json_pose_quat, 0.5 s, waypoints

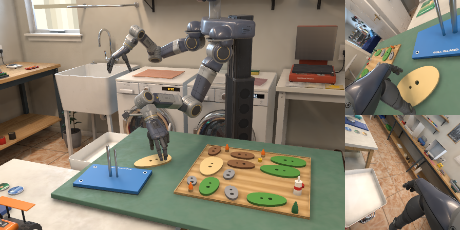R 541 -175 278, 0 0 -100, 100 0 0, 96, tips 15 -12 123, 21 106 124, 4 106 125, -13 107 122, -28 104 102. L 445 461 40, -8 0 -100, 25 -97 -2, 96, tips 15 12 123, 24 -105 125, 6 -105 126, -10 -40 66, -21 -39 59. Base. Camera 640 1748 657, -19 -93 -33, -98 21 -3
{"right": {"position": [0.541, -0.175, 0.278], "rotation": [0.001, -0.707, -0.707, 0.001], "gripper": 0.096, "thumb": [0.015, -0.012, 0.123], "index": [0.021, 0.106, 0.124], "middle": [0.004, 0.106, 0.125], "ring": [-0.013, 0.107, 0.122], "little": [-0.028, 0.104, 0.102]}, "left": {"position": [0.445, 0.461, 0.040], "rotation": [0.005, -0.991, -0.125, 0.039], "gripper": 0.096, "thumb": [0.015, 0.012, 0.123], "index": [0.024, -0.105, 0.125], "middle": [0.006, -0.105, 0.126], "ring": [-0.010, -0.040, 0.066], "little": [-0.021, -0.039, 0.059]}, "base": [0.000, 0.000, 0.000]}

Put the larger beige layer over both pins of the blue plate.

{"left": {"position": [0.443, 0.461, 0.012], "rotation": [0.001, -0.992, -0.124, 0.038], "thumb": [0.015, 0.011, 0.124], "index": [0.024, -0.105, 0.124], "middle": [0.006, -0.106, 0.125]}}
